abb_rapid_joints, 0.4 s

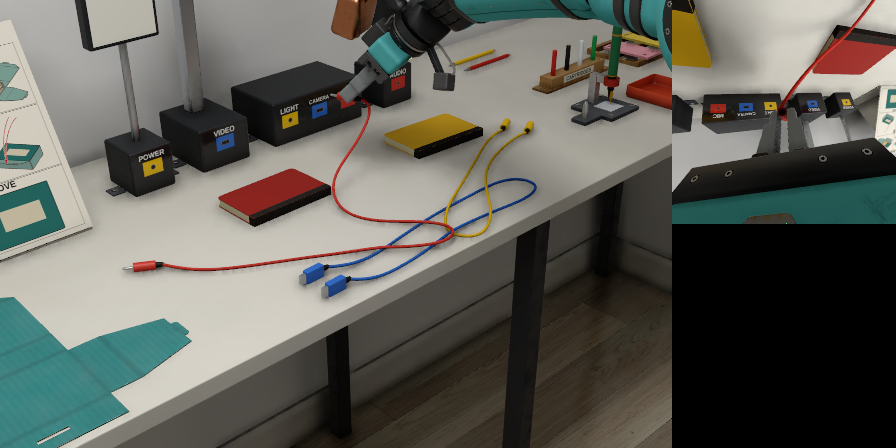R joints 18 11 95 42 49 -67, 867 -140 123, 61 33 -72, -47 88 1, 11. Camera -158 626 600, 72 -51 -48, -59 -80 -3
MoveAbsJ [17.7,11.3,94.6,42.0,48.6,-67.1], vmax, fine, tool0;
g_MoveTo 10.8;

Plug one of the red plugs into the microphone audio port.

MoveAbsJ [24.2,14.5,91.7,39.7,44.6,-61.4], vmax, fine, tool0;
g_MoveTo 0.0;
